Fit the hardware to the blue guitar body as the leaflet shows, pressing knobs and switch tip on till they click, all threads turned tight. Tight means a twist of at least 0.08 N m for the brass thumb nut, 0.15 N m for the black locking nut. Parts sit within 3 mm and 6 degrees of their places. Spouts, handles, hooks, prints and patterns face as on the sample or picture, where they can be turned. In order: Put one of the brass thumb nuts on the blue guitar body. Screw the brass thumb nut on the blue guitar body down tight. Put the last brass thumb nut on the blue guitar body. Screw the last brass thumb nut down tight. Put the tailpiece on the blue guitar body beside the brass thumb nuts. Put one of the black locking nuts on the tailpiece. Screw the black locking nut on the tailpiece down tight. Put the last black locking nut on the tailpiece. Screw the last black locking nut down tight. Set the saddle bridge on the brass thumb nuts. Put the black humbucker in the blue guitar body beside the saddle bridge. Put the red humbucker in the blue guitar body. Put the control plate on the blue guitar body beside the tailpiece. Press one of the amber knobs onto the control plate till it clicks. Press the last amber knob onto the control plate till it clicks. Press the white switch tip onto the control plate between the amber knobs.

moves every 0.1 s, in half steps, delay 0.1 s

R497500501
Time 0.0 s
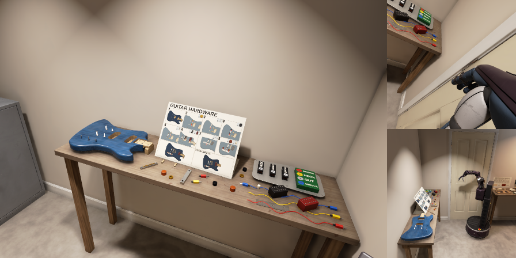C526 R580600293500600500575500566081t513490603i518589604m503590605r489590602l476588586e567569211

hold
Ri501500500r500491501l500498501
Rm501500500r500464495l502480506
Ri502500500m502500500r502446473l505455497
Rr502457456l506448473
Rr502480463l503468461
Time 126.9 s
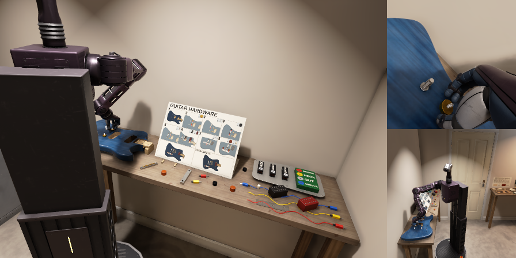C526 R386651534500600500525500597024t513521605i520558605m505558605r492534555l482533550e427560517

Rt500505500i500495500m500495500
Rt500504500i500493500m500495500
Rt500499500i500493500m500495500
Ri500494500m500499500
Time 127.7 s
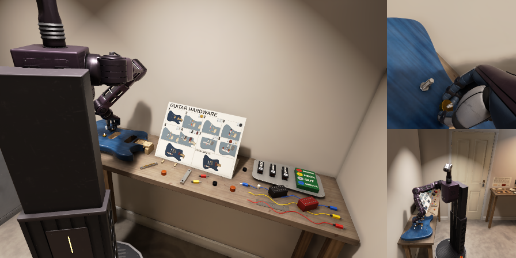C526 R386651534500600499525500597014t513525605i520550606m506552606r492534555l482533549e427560517

R498498499500512500500t500513496l501500498
R500498500500534500500m500493497r500500498l501501498
R498498499500550500500r500500498
R499498497501554498500e474518495
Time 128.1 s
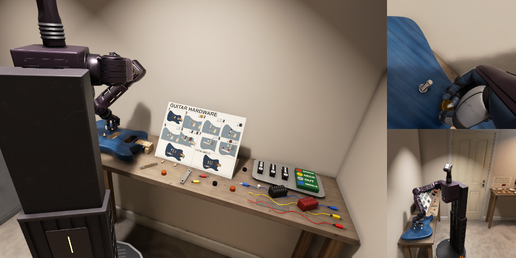C526 R386651534500600499538501592013t512526605i521550606m505552605r492534552l483533547e426561517

R499500497503556499500t503514495r500500498l500500498e465510496
R501498498502556501500e460496498
R501498498500556500500t506514496i498494498r500500498l500500498e455490498
R501498498500554500500t507515496m500492497e458488497
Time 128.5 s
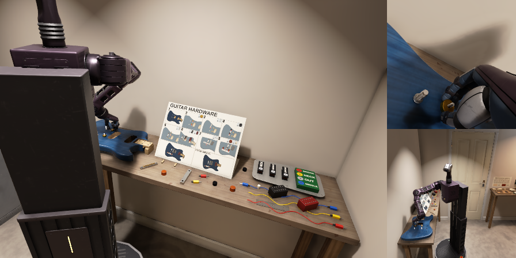C526 R385651534500600500573500569012t508526604i521549605m505552605r492534549l482534545e418562516

R501498498501542498500t504507499i499497499m500496499
R502498496500522500500t502500500i500501500m499500500r500500501l500500501e481496499
R499498497500508500500t502498500i500502500m499503500
Rt502496500i500504500m500505500
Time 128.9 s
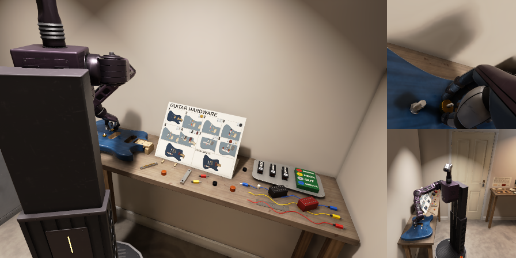C526 R386651534500600500584500554014t507525604i521551606m505552606r492534549l482534545e414562516

Rt503493500i500509500m500507500r500500502l500500501
Rt504493500i499508500m500505500l500500501
Rt503497500i499505500l500500501
Rt502500500r500500502l500500501
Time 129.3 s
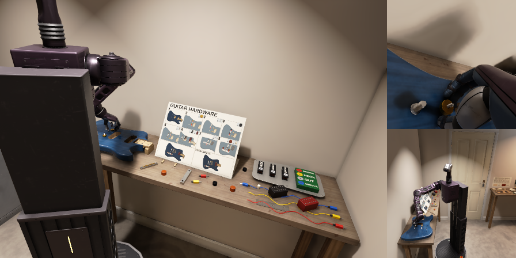C526 R386651534500600500585500553028t511518604i521559606m505559606r492534551l482534546e414561516

R499500497l500500501
Rr500500502l500500501
Rr500500502l500500501
Rl500500501
Rr500500502l500500501
R499494497l501499503
R499480497
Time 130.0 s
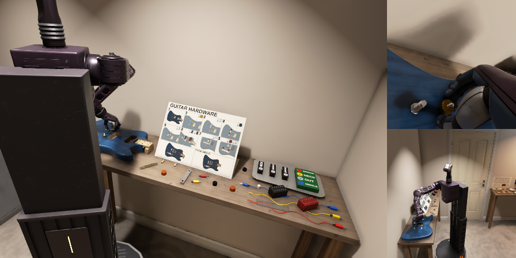C526 R386651534500600500585500553028t512519604i520559606m505560606r492534555l482533548e414561516

R499460497i500498499m500499499e506462507
R498436499t501506499i499496499m500497499r500500499l500500499e501436509
R499420497t501501500i500499500m501500500r499500500l500501500e499418508
R500404496500498500500t501506499i500498500m500497499r500500499l500500499
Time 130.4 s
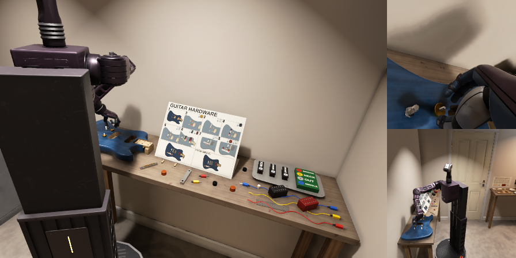C526 R386642534500600500585500553023t512522604i520557605m505558605r492534555l482533550e414551517

R501400487500494500500t501511497i499494499m500494498r500500498l500500498e504400500
R506424466500486500500t500502500i500499500m500499500r501500500l501500500e492404492
R508458449498480499500t500506499i500497499m500497500r500501499l500500499e487428490
R507484457498484499500t499493502i501503501m500502502r500500501l500500502
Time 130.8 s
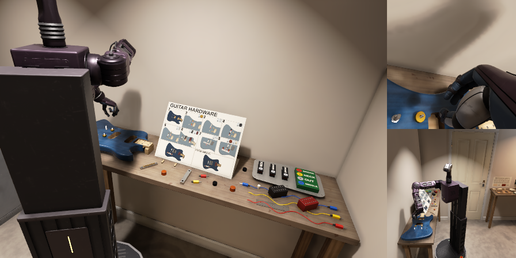C526 R386627532499600501582500557013t513529602i519553604m505554604r492533554l482533549e414536517

Rl500500501
Rm500502501
Ri500501500r500500501
hold
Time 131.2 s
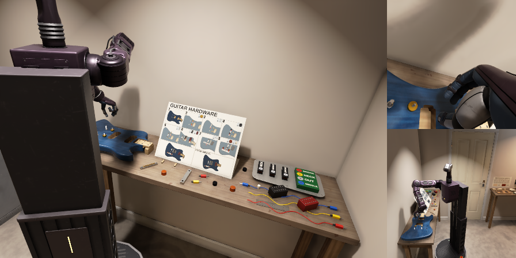C526 R387625527500600500578500563021t512523604i520556605m505556606r492534555l482533550e414532516

hold
B500500499
R499500497 B500500495
B499500486
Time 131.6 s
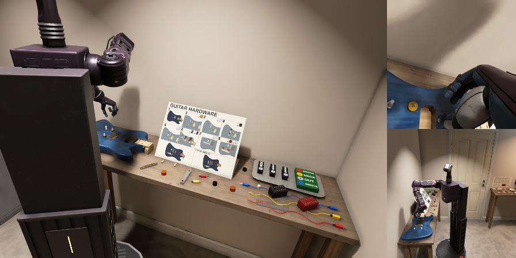C526 R387625527500600500578501563022t512522604i520556605m505556606r492534556l482533550e414532516

B498500475
B497500465
B497500456
B497500448
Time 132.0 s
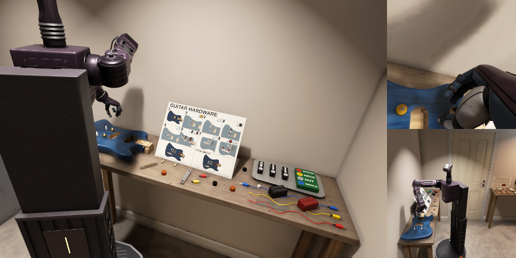C526 R396625526500600500583501556022t512522604i520556605m505556606r492534556l482533550e423532513

B496500440
B495500433
B495500427
B495500422
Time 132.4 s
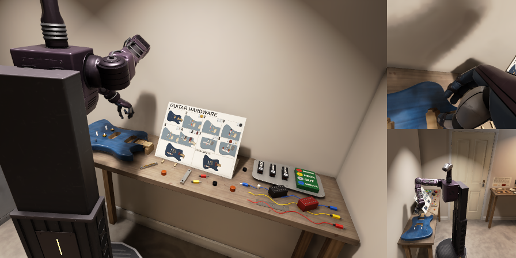C526 R413625522500600500590501543022t512522604i520556605m505556606r492534556l482533550e436532506

B495500420
B494500416
B494500414
B494500414
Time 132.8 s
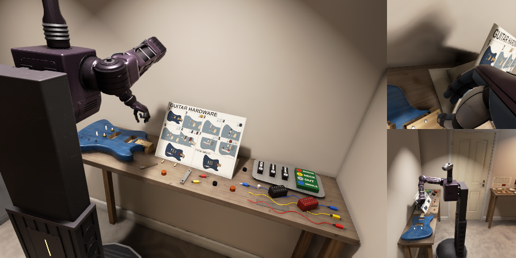C526 R440625510499600500598501518022t512522604i520556605m505556606r492534556l482533550e461532486

B494500416
B494500418
B495500421
B495500425
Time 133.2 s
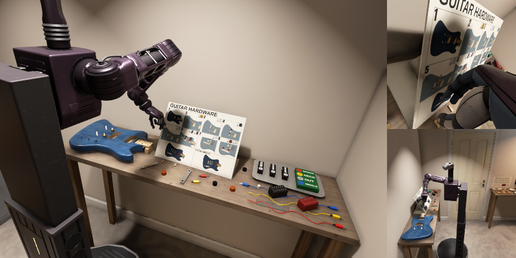C526 R461625493499600500600501494022t512522604i520556605m505556606r492534556l482533550e475532465

B495500431
B496500438
B497501445
B497500454
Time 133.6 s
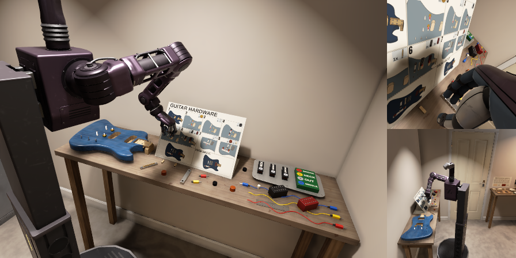C526 R474625478499600500597501477022t512522604i520556605m505556606r492534556l482533550e482532450

B497500462
B498500473
B499500482
B499500492
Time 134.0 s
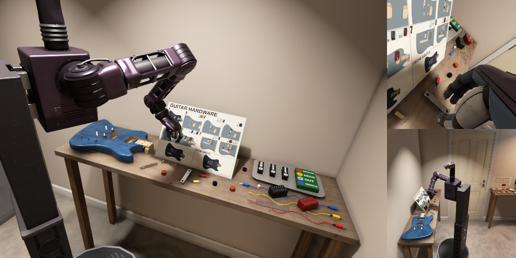C526 R480625466499600500594501466022t512522604i520556605m505556606r492534556l482533550e485532437

hold
hold
hold
hold
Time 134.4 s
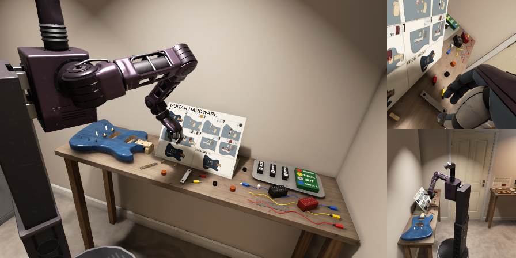C526 R481625465499600500594501465022t512522604i520556605m505556606r492534556l482533550e485532437

hold
R518500484
R540498467
R562498450
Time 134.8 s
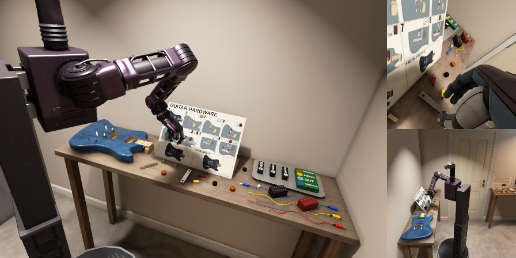C526 R484625463500600500594500465022t512522604i520556605m505556606r492534556l482533550e487532434

R567504444e533490449
R560526451501502498500e528508460
R543546466e521532476
R520560483e516556487
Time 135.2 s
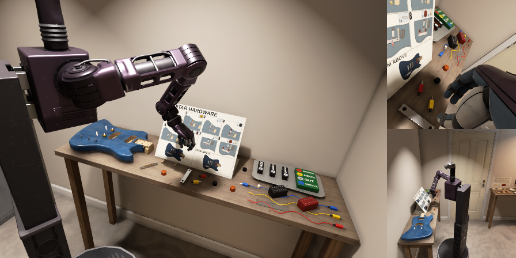C526 R495628454500600501593500464022t512522604i520556605m505556606r492534556l482533550e492531426

R507558494498500499500e512564492
R498538499e506544496
Re503518497
hold
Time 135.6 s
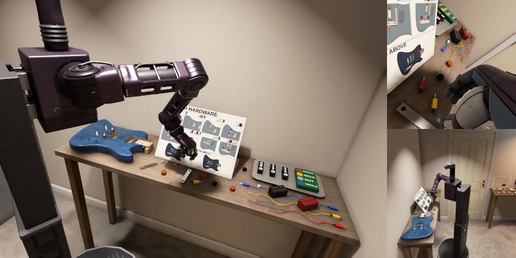C526 R497638452500600500593500464022t512522604i520556605m505556606r492534556l482533550e495542424

hold
hold
R497522501t500497500i500503500m500503500
R497546501
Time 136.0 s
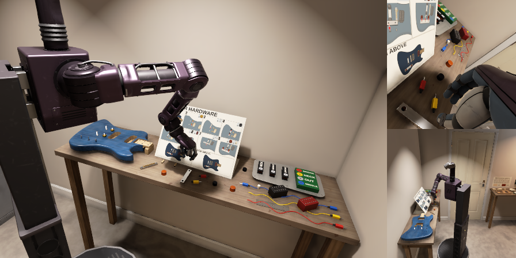C526 R497639452500600500593500464023t512521604i520557605m505557606r492534556l482533550e495543425

R495564502e498568499
R495568502e497572497
R496564500e495564496
R497554501e496552494
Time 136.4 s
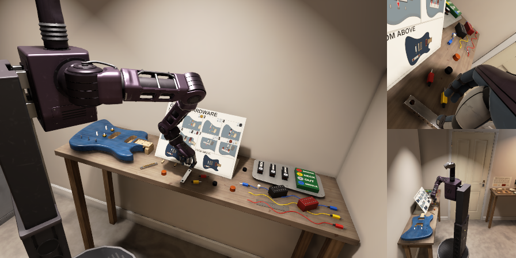C526 R497652452500600499593500464028t512519604i520559605m505559606r492534556l482533550e494556425

R497530501
hold
R497500501
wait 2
R497512501502498501500e502514490
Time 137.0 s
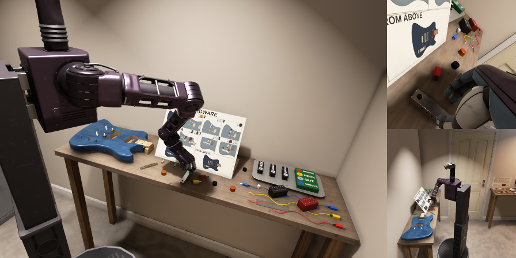C526 R497656453500600500593500464028t512519604i520559605m505559606r492534556l482533550e494560424

R497524501e500534485
R498532499
R497532501
R497526501
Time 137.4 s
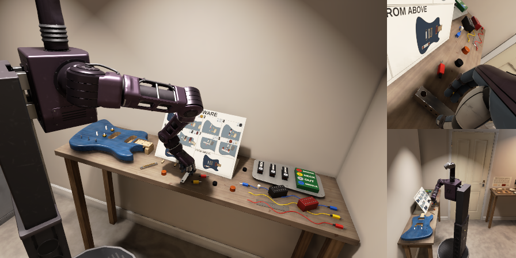C526 R497660453500600500594500465028t512519604i520559605m505559606r492534556l482533550e493564422

R497518501
R497510501
hold
hold
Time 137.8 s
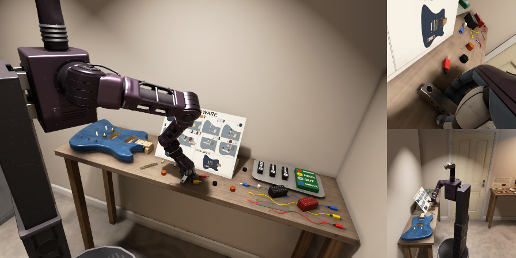C526 R497664453500600501594500465028t512519604i520559605m505559606r492534556l482533550e492568423

Rt501505500i500495500m500494500
hold
Rt500505500i500495500m500494500
Rt500504500i500495500m500494500
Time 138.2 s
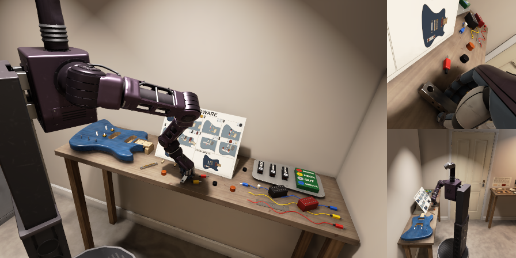C526 R497664453500600501594500465019t513523604i520555605m505554606r492534556l482533550e492568423

Rt500504500i500495500m500494499
Rt500499500i500495500m500499499
Rt500503499i499499500m500498499
Rt501509498i499498499m500496499r500500499l500500499
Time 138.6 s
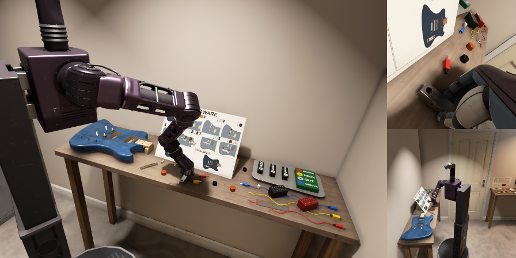C526 R497664453500600501594500465016t512523605i520551606m505552605r492534556l482533550e492568423

Rt501514496i499497498m500494498r500500497l500500498
Ri499495498
Rt501513496i499494498m500493497l501500498
Rr500500498l501501498
Rr500500498
